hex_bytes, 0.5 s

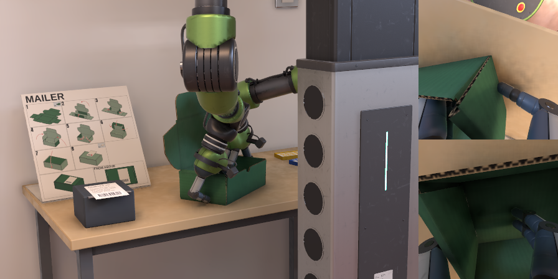R 61 474 1783, -7 100 1, -56 -3 -83, 80, tips 0 -48 146, 12 48 146, -12 50 146. L -2 484 1631, 4 94 35, -77 25 -58, 17, tips 0 22 129, 12 -16 130, -12 -8 130. Base. Camera 492, -1 20 98, 100 3 0

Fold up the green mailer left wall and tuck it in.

89388781178A8579226338007E080080082A8038008008007BB79681A85280485DFC4800800800800800800800800800800800800
